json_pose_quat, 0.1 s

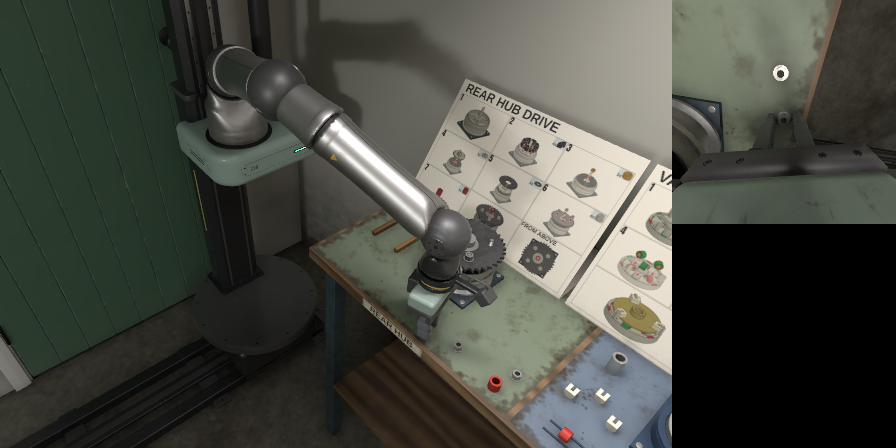R 718 -15 816, 1 0 -100, 27 -96 0, 24. Base. Camera 1063 -514 1559, -59 48 -65, 62 78 1
{"arm": {"position": [0.718, -0.015, 0.816], "rotation": [0.001, 0.991, 0.136, 0.004], "gripper": 0.024}, "base": [0.000, 0.000, 0.000]}

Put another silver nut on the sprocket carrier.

{"arm": {"gripper": 0.007}}
